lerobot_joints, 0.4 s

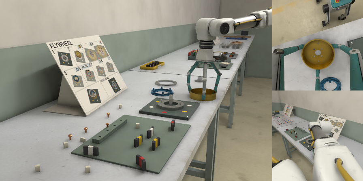R joints 136 83 -134 137 88 -83 9, 428 -369 12, 0 0 -100, 73 68 0, 109, tips 0 -59 199, 53 31 199, -53 31 199. Torso joints 246. Base. Camera 208 857 356, 39 -88 -26, -91 -41 0
{"j1.pos": 135.8, "j2.pos": 82.6, "j3.pos": -134.1, "j4.pos": 136.5, "j5.pos": 88.0, "j6.pos": -82.6, "j7.pos": 9.4, "grip.pos": 62, "thumb_x.pos": 0.0, "thumb_y.pos": -59.2, "thumb_z.pos": 198.9, "index_x.pos": 53.4, "index_y.pos": 31.3, "index_z.pos": 199.1, "middle_x.pos": -52.9, "middle_y.pos": 30.9, "middle_z.pos": 199.2, "t1.pos": 245.6, "forward.pos": 0.0, "left.pos": 0.0, "turn_left.pos": 0.0}

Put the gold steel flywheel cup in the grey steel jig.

{"j1.pos": 137.1, "j2.pos": 82.3, "j3.pos": -133.0, "j4.pos": 136.2, "j5.pos": 90.3, "j6.pos": -84.3, "j7.pos": 9.1, "grip.pos": 54, "thumb_x.pos": 0.0, "thumb_y.pos": -26.3, "thumb_z.pos": 195.9, "index_x.pos": 13.6, "index_y.pos": 7.3, "index_z.pos": 193.1, "middle_x.pos": -12.9, "middle_y.pos": 7.0, "middle_z.pos": 193.1, "t1.pos": 252.1, "forward.pos": 0.0, "left.pos": 0.0, "turn_left.pos": 0.0}
